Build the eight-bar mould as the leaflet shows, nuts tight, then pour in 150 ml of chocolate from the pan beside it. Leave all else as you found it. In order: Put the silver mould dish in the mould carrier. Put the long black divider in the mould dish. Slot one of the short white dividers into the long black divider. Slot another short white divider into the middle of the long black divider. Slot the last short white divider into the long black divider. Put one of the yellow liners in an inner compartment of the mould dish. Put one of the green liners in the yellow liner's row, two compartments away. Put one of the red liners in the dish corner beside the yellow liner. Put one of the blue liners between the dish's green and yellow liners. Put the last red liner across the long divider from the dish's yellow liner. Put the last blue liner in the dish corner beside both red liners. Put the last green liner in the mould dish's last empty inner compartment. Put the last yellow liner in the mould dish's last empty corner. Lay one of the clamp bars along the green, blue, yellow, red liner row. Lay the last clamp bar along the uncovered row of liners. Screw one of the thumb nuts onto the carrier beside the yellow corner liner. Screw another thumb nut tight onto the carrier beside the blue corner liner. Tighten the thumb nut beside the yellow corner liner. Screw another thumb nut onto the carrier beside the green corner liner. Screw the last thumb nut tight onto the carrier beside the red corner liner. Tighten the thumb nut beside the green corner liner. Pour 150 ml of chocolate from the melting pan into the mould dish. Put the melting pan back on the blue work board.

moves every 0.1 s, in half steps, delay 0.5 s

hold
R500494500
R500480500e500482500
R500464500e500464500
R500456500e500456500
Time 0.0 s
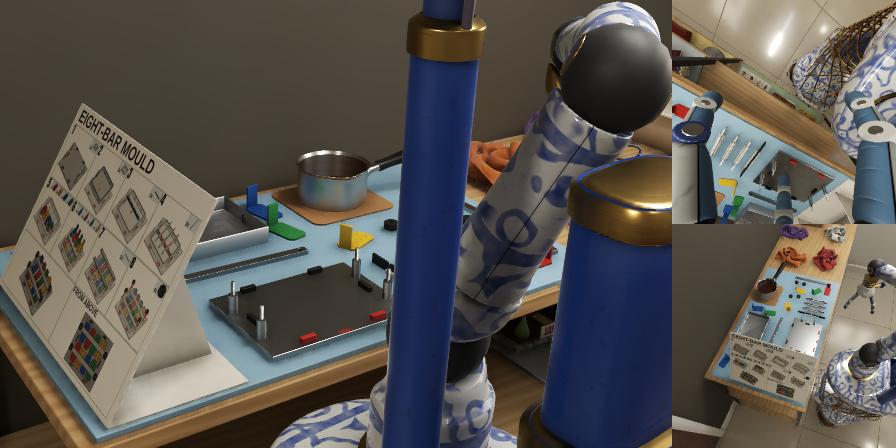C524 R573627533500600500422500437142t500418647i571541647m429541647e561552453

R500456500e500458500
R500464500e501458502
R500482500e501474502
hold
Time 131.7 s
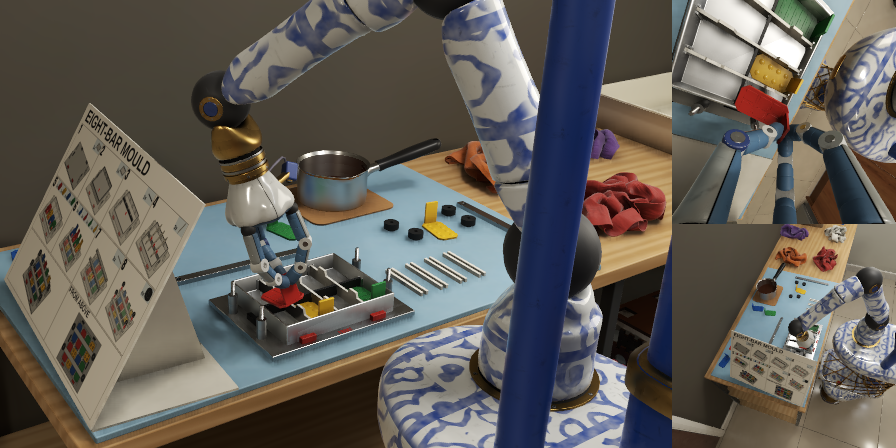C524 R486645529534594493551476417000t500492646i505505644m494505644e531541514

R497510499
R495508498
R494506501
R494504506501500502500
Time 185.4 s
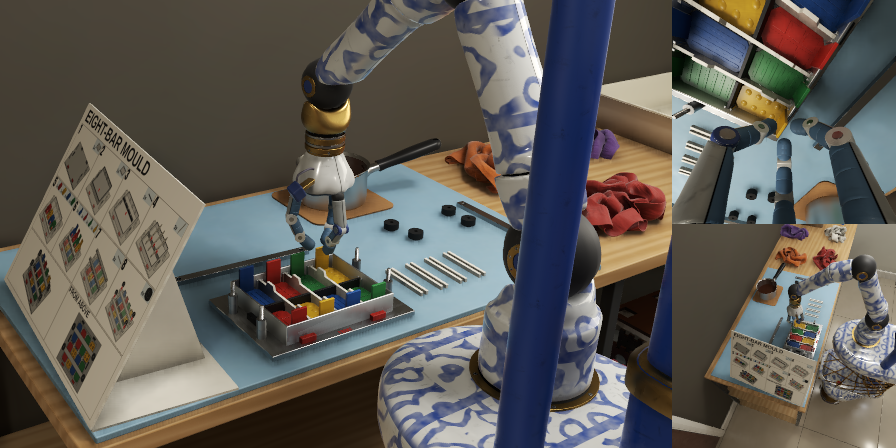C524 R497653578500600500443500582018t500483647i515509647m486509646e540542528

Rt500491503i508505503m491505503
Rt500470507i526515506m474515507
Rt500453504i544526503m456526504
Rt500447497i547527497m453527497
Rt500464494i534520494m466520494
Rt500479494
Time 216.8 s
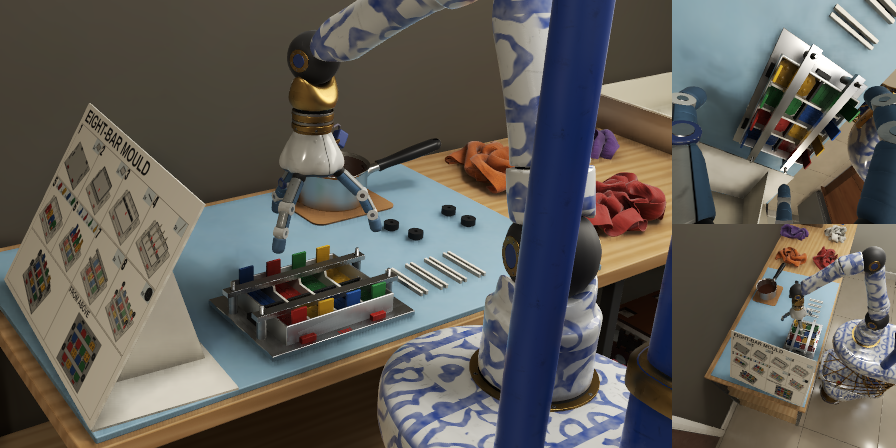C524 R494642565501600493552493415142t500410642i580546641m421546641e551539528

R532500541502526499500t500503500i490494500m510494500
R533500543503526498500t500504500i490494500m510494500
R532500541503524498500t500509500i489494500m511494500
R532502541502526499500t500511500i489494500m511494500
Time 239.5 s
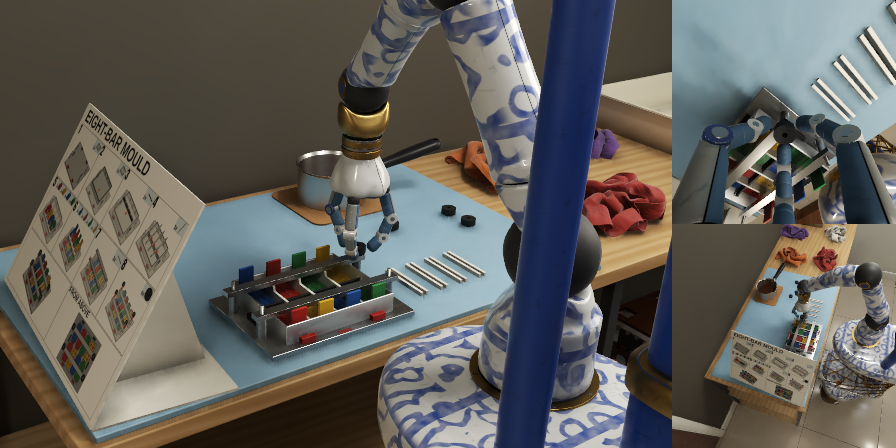C524 R511655577501600500580499441037t500474646i523513646m477513647e534541518

R500498500499390498500
R500498500498390501500
R500500500498390501500
R500500500499390498500
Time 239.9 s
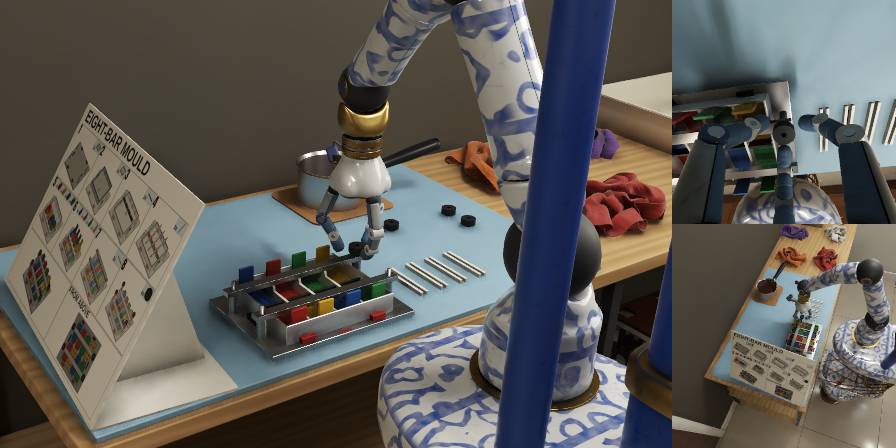C524 R511655577501600500599499517039t500473647i524514647m477514646e538540521

R500500500499390498500
R501500502500390500500
R501500502500390500500
R500500500499392498500
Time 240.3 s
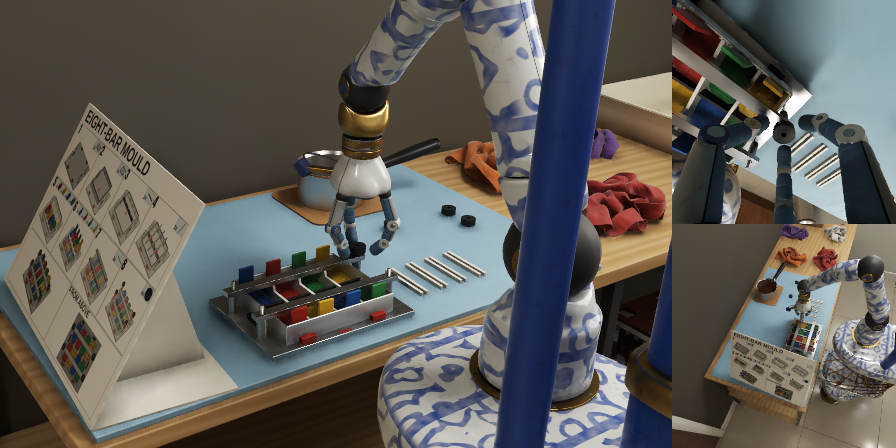C524 R511655577500600500553500585039t500473647i524514647m477514646e541539523

R500500500499390498500
R500500500499388498500
R500498500499388498500
R500498500499390498500
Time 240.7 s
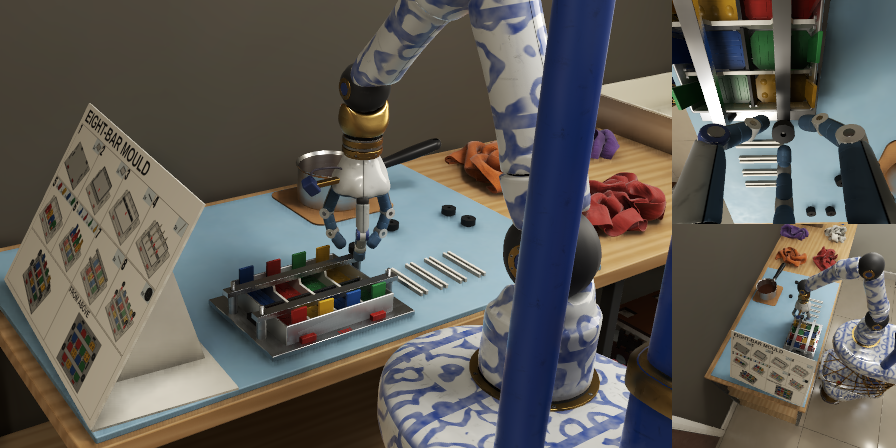C524 R511655577500600500473500596039t500473647i524514647m477514646e544539524

R500500500499392498500
R500500500499392498500
R500500500497390499500
R500500500500390500500
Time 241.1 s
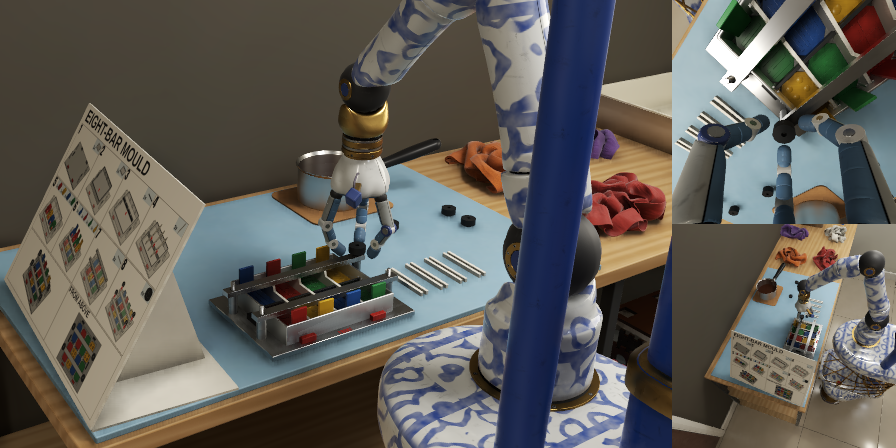C524 R511655577501600500410500543039t500473647i524514647m477514646e546539526

R500500500500390500500
R500500500499390498500
R500500500499390498500
R500500500500390500500
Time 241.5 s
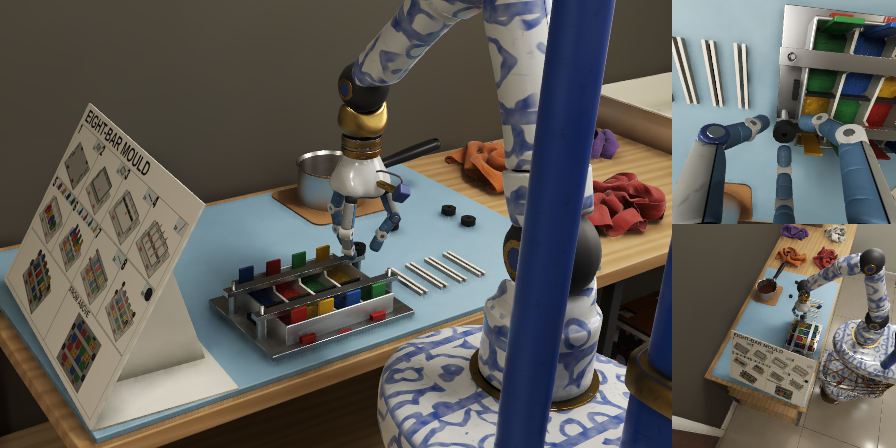C524 R511655577501600500407501462039t500473647i524514647m477514646e549539528

R500500500500392500500
R501500502499410498500
R500498500499432498500
R500498500500462500500
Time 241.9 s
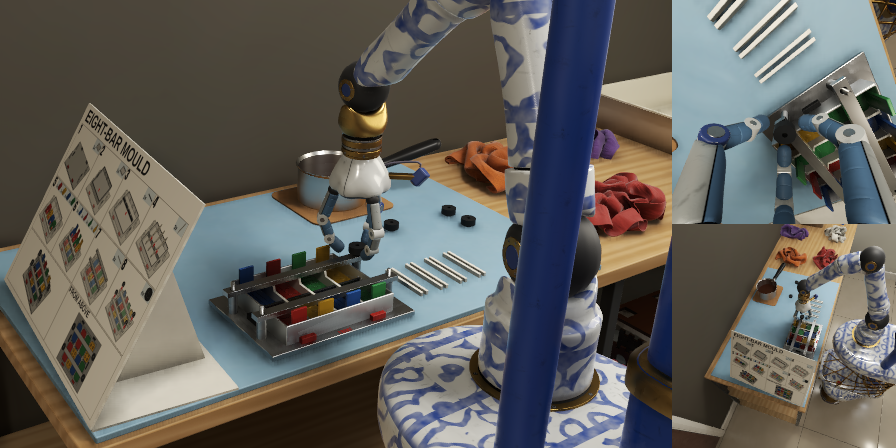C524 R511655577501600500466500406039t500473647i524514647m477514646e552539530

R502500499
hold
hold
Rt500504500i497498500m502499500
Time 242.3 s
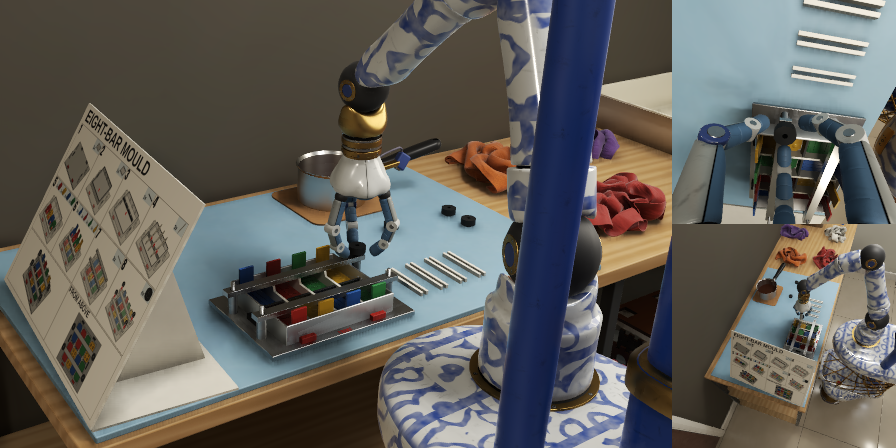C524 R511655577501600500533500406039t500473647i524514647m477514646e554540532

Rt500506500i495497500m504498500
R500500500500502500500t500506500
Rt500506500i495497500m504497501
R500500500500502500500t500506500i495497500m504497500
Rt500506500i495497500m504497500
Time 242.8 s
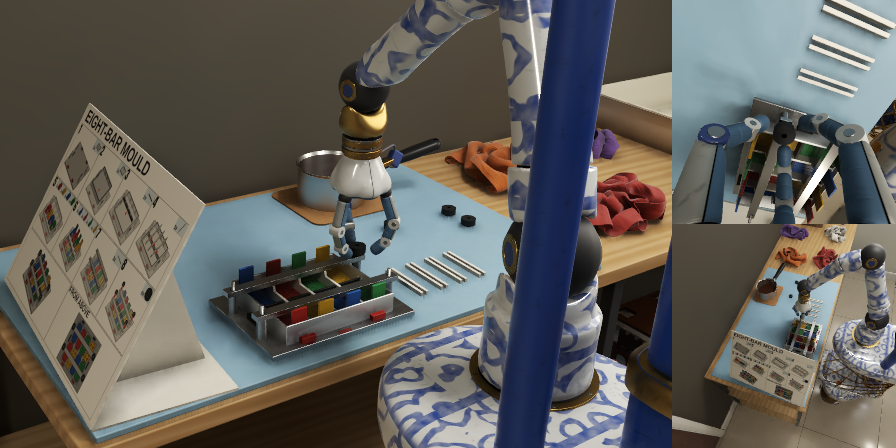C524 R511655577501600500538500408039t500473647i524514647m477514646e555540532

R500500500500504500500t500501500i495497500m505497500
R500500500500506500500t500504498i497498498m503498498
R500500500500518500500t500508496i492495495m508495496
R500500500500534500500t500512494i487493492m513493493
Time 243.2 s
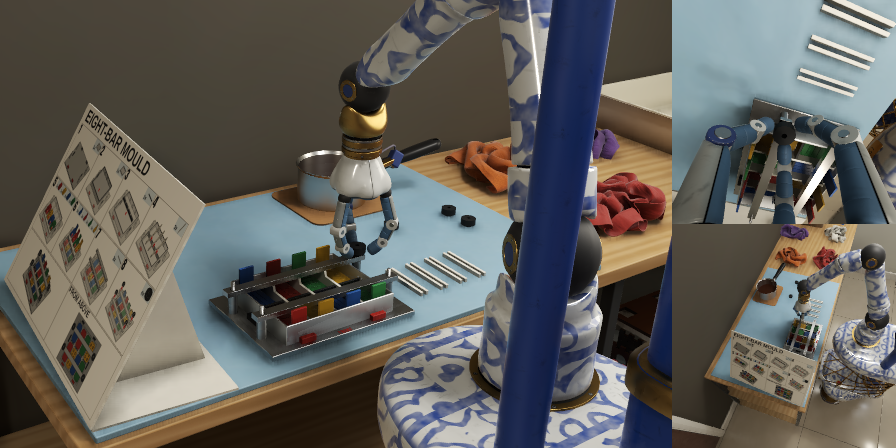C524 R511655577501600500538500407026t500480647i518511647m481511647e554540532

R500498500500554500500t500512494i485493492m514491492
R500498500501576502500m513491493
R499498498501596502500t500511495
R499498498501610502500
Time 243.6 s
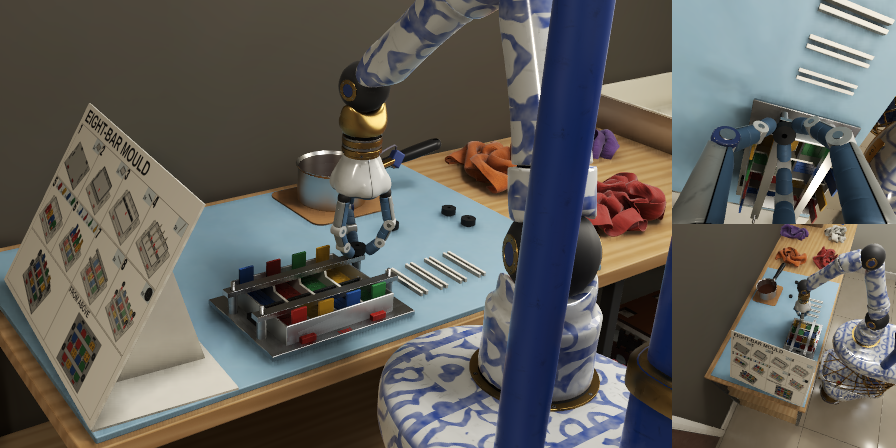C524 R511655577501600500533500406022t500482647i516509647m483510647e554540532

R498498501501616502500
R498498501501618502500
R498498501500616500500
R498498501500616500500i484495493m511490493
